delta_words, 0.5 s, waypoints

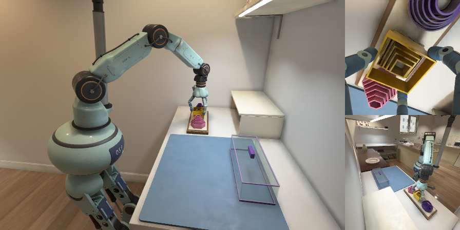R 162 437 1136, -1 100 0, 99 1 -17, 83, tips 0 -49 146, 44 25 147, -44 25 146. Base. Camera 525, -1 38 92, 100 2 0

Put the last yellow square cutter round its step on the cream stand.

R right 1 down 5 tipaway 1 cw 1 close 15t500506499i488495499m512496499 B500500500
